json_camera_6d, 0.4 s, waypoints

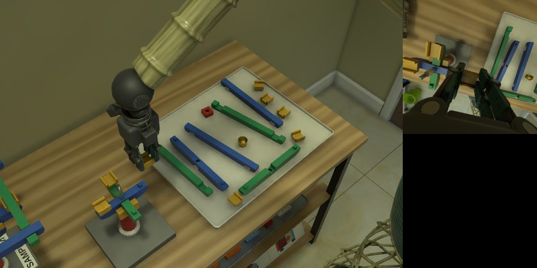R -141 53 1114, 0 63 78, 76 -50 41, 31. Base. Camera 1147, 0 -63 -78
{"arm": {"position": [-0.141, 0.053, 1.114], "rotation": [-0.648, -0.595, 0.476, 0.762, -0.503, 0.408], "gripper": 0.031}, "base": [0.000, 0.000, 0.000]}

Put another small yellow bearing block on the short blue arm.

{"arm": {"position": [-0.155, 0.079, 1.082], "rotation": [-0.639, -0.599, 0.483, 0.769, -0.492, 0.408], "gripper": 0.022}, "base": [0.000, 0.000, 0.000]}
